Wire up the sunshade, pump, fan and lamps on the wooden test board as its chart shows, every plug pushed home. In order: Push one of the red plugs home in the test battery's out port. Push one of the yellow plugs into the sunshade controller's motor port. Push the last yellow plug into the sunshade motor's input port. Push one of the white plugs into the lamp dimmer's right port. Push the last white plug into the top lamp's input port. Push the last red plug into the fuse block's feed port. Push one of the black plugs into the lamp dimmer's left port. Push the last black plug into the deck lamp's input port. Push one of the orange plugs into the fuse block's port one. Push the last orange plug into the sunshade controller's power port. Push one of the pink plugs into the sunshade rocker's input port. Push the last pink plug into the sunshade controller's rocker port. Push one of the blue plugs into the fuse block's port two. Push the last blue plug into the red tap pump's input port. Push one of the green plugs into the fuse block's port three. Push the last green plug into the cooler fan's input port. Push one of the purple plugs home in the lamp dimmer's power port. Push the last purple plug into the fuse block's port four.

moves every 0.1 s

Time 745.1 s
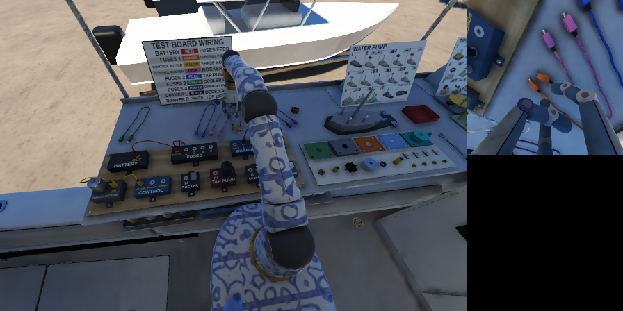C555 R505645408503599484480516597029t500528602i517510646m483510647e520577338 E492555

R500514497497499500500
R500528494495498499500
R500531494495498499500
R500524494496499499500
R501513496497499499500
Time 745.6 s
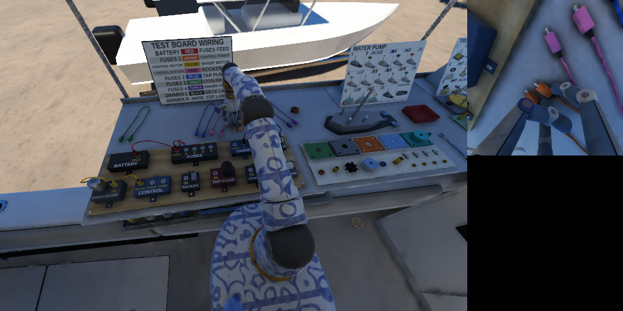C555 R505657405505597477478524595029t500528602i517510646m483510647e519583341 E492555

hold
R500500500500500500500
hold
Ri492495500m508495500
Ri483490490m517490490
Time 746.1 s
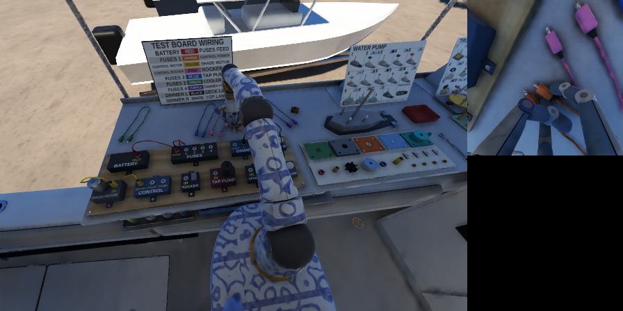C555 R505658405505597476478524594024t500528602i514508647m486508647e519584341 E492555

Ri483490490m517490490
Ri482492489m518492489
Ri480496489m520497489
R500499500i479500488m522500488
hold
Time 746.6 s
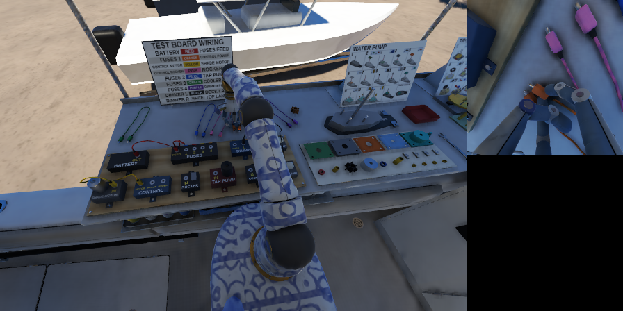C555 R505658405505597476478524594019t500528602i512502643m488502644e519584341 E492555

Rt500500499
hold
hold
hold
R499488498504497501500
R498474496507494502500
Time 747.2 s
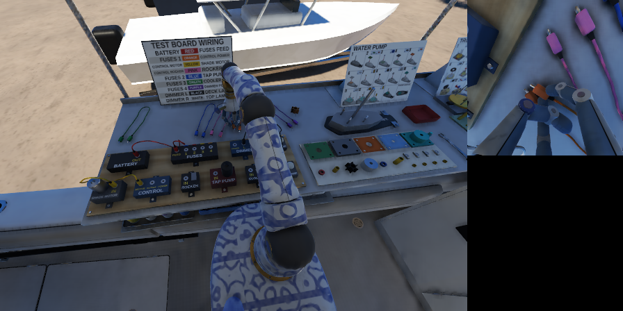C555 R505654404505598480475520595019t500528601i512503643m488502644e519581339 E492555

R497460494511490503500
R495453494513488505500
R495447492514487506500
R494445491514486507500
R489447488515484509500
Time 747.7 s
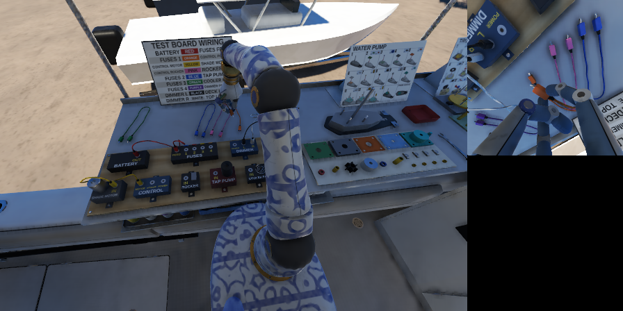C555 R501628401496600506452493587019t500528601i512503643m488502644e524554322 E492555

R483452483514481510500
R474463475513480510500
R465476470511479510500
R459488466508479509500
R458497465506480508500
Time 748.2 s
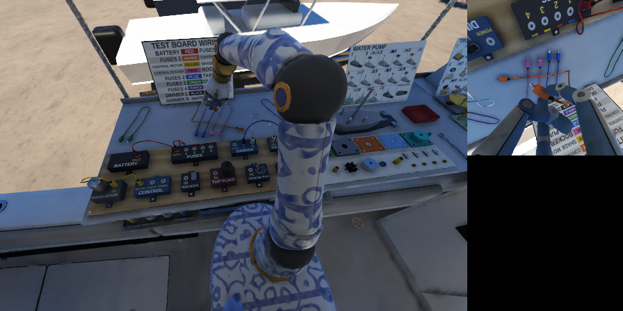C555 R483614387474594522427466559019t500528601i512503643m488502644e529538301 E492555

R458501465505481509500
R457502465505481510500
R458506466504480511500
R460513468504479513500
R465526473504479516500
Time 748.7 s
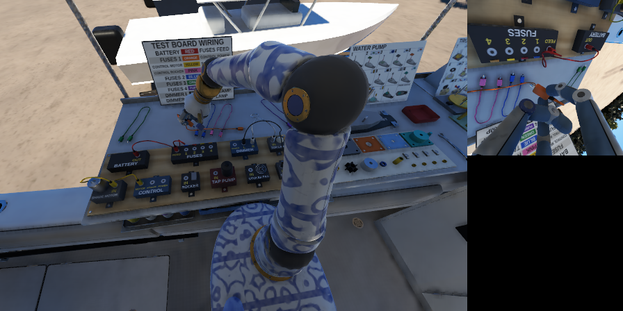C555 R459618369449584516420446525019t500528601i512503643m488502644e531535294 E492555

R471537478504479519500
R480541486503482520500
R488540492501486518500
R493533496500490515500
R495525497500492511500
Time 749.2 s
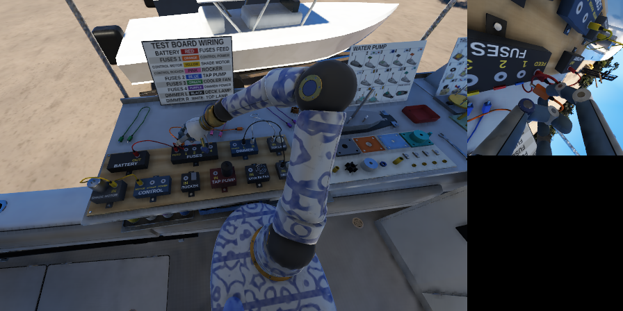C555 R450637362424565502435424502019t500528601i512503643m488502644e543546314 E492555

R498514499500496507500
hold
R500500500
hold
hold
hold
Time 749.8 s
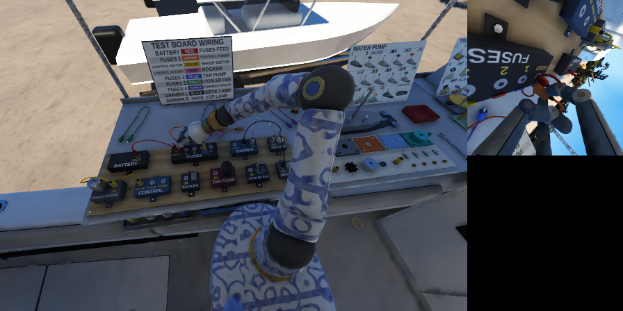C555 R449640362421561500439421500019t500528601i512503643m488502644e547551319 E492555

R501506501
R501512503
R501512503
R501509501
R502505499
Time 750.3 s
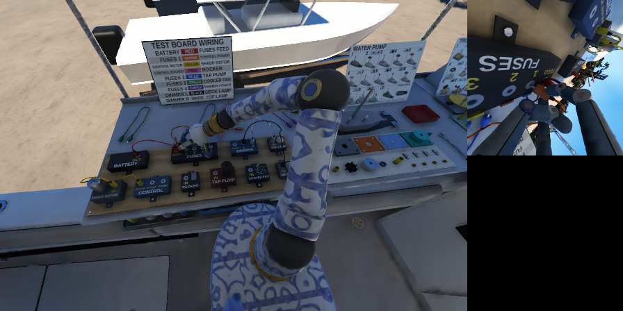C555 R450644363421561500439421500019t500528601i512504643m488504644e548555323 E492555

R504501499
R506499500
R508499500500499499500
R509499499500499496500
R509500499500500492500
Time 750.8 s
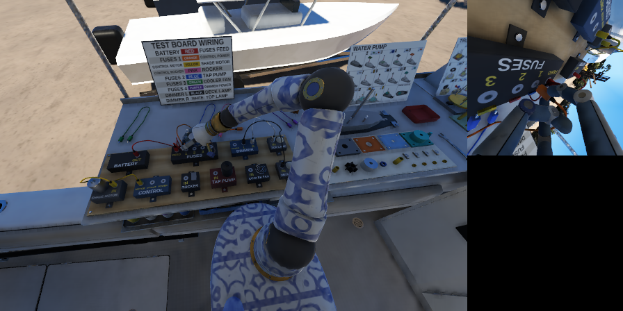C555 R454644362423564500436423500020t500528601i512506644m488506645e548553321 E492555

R504500499500500487500
R500499500500500482500
R498499499500500480500
R499498499500500482500
R500499500500500489500
